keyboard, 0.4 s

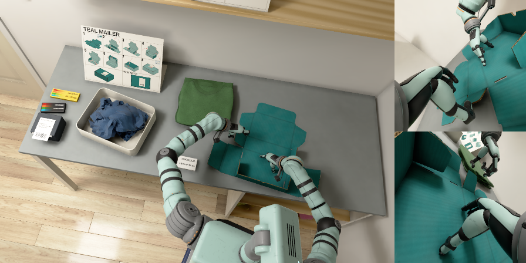R 426 1487 540, 0 100 0, -58 0 82, 62, tips 14 -11 103, 14 90 103, 5 37 63. L 284 1429 663, 29 96 1, -96 29 -4, 33, tips 15 -8 91, 13 -70 91, 5 -37 62. Base. Camera 1496, 5 90 43, 100 -5 0

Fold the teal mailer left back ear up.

R> x15 thumb -1 1 0 index -1 -1 0 L> d5 f40 s1 x1 thumb -1 -1 0
